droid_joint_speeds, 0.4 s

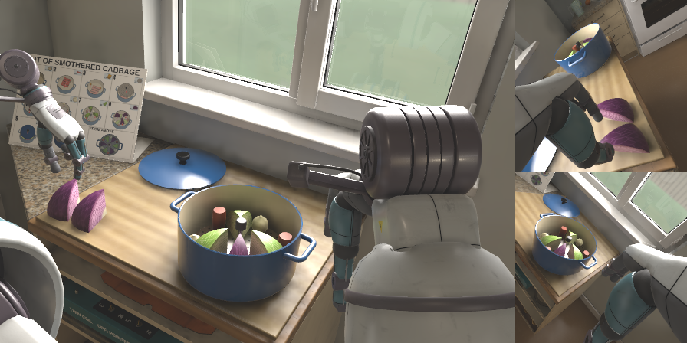R joints 34 66 44 131 -87 105 -170, 450 -453 295, 1 0 -100, 92 39 1, 119, tips 21 -14 152, 30 130 154, 6 130 154. L joints 142 73 -114 117 121 -57 -48, 592 272 127, 0 -1 -100, -16 99 -1, 26, tips 22 -26 153, 22 -91 155, 9 -54 93. Torso joints 397. Base. Camera -23 -551 672, 79 39 -48, 48 -87 9

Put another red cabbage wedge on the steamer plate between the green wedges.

[0.00, 0.00, 0.00, 0.00, 0.00, 0.00, 0.00, 0.00, 0.000, 0.000, 0.000, 0.000, 0.000, 0.000, 0.000, 0.000, 0.000, -0.14, 0.00, -0.02, 0.00, -0.10, 0.11, -0.01, 0.78, 0.000, 0.000, 0.000, 0.000, 0.000, 0.000, 0.000, 0.000, 0.000, 0.000, 0.000, 0.000, 0.000]
